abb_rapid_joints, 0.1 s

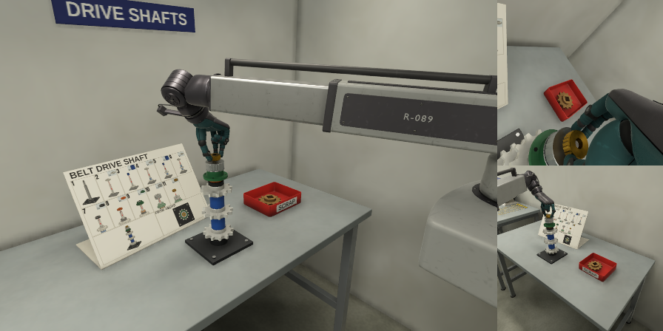R joints -36 94 233 -38 -103 90, 672 314 305, -9 -7 -99, 46 -89 2, 28, tips 14 27 121, 24 70 123, 7 71 123, -8 29 64, -17 31 56. Torso joints 693. Base. Camera -82 680 560, 79 -51 -33, -55 -84 -1
MoveAbsJ [-35.9,94.1,232.9,-37.8,-103.5,90.5], vmax, fine, tool0;
g_MoveTo 28.2;
Set_thumb [14.5,27.1,121.4];
Set_index [24.0,69.8,123.0];
Set_middle [6.7,70.9,122.9];
Set_ring [-7.6,29.0,64.1];
Set_little [-16.6,30.9,56.3];
Set_torso [692.9];
Set_base [0.0,0.0,0.0];

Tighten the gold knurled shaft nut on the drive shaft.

MoveAbsJ [-35.2,93.9,262.6,-35.4,-112.1,101.9], vmax, fine, tool0;
g_MoveTo 13.6;
Set_thumb [17.1,46.5,114.4];
Set_index [21.8,58.7,120.8];
Set_middle [5.8,59.1,118.8];
Set_ring [-7.8,29.3,62.4];
Set_little [-16.6,31.0,57.7];
Set_base [0.1,0.1,0.0];
